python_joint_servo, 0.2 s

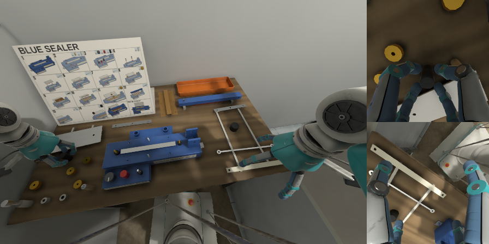R joints -15 1 -15 121 -3 -107 -81, 243 -233 121, 0 -1 -100, 0 100 -1, 126, tips 0 -73 123, 72 0 123, 0 72 123, -72 0 123. L joints -4 13 11 89 13 -88 -72, 298 424 29, -2 1 -100, -50 87 2, 32, tips 0 22 123, 23 0 123, 0 -23 123, -23 0 123. Torso joints 649. Base. Head 0 55. Camera 147 0 453, 57 0 -82, 0 -100 0
right.servo_j([-0.269, 0.010, -0.260, 2.120, -0.059, -1.869, -1.414])
right.gripper.move(0.126)
right.move_thumb(0.000, -0.073, 0.123)
right.move_index(0.072, 0.000, 0.123)
right.move_middle(0.000, 0.072, 0.123)
right.move_ring(-0.072, 0.000, 0.123)
left.servo_j([-0.077, 0.223, 0.184, 1.559, 0.223, -1.543, -1.254])
left.gripper.move(0.032)
left.move_thumb(0.000, 0.022, 0.123)
left.move_index(0.023, 0.000, 0.123)
left.move_middle(0.000, -0.023, 0.123)
left.move_ring(-0.023, 0.000, 0.123)
torso.move(0.649)
base.move(0.000, 0.000, 0.000)
head.move(-0.001, 0.960)

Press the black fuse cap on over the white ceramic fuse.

left.servo_j([-0.077, 0.222, 0.183, 1.554, 0.222, -1.537, -1.254])
left.gripper.move(0.031)
left.move_index(0.022, 0.000, 0.123)
left.move_middle(0.000, -0.022, 0.123)
